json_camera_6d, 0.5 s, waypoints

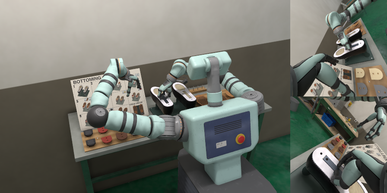R 110 16 1471, 4 86 51, -94 20 -27, 5, tips 15 26 91, 15 50 92, 5 37 54. L -61 -30 1359, 4 86 51, -58 44 -69, 81, tips 13 10 103, 18 -89 104, 3 -90 105. Base. Camera 913, -4 -86 -51
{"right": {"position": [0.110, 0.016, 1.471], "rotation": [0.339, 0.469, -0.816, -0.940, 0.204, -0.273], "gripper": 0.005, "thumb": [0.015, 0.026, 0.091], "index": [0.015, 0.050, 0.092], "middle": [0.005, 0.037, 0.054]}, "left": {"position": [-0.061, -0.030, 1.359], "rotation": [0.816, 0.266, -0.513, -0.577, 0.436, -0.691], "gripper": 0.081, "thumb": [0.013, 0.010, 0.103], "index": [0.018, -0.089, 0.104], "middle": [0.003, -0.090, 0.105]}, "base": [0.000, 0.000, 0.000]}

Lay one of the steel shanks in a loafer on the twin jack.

{"right": {"position": [0.111, 0.016, 1.470], "rotation": [0.339, 0.469, -0.816, -0.940, 0.205, -0.273], "gripper": 0.008, "thumb": [0.015, 0.024, 0.091], "index": [0.015, 0.052, 0.092], "middle": [0.005, 0.037, 0.054]}, "left": {"position": [-0.061, -0.030, 1.359], "rotation": [0.816, 0.267, -0.513, -0.577, 0.435, -0.692], "gripper": 0.081, "thumb": [0.013, 0.010, 0.103], "index": [0.018, -0.089, 0.104], "middle": [0.003, -0.090, 0.105]}, "base": [0.000, 0.000, 0.000]}
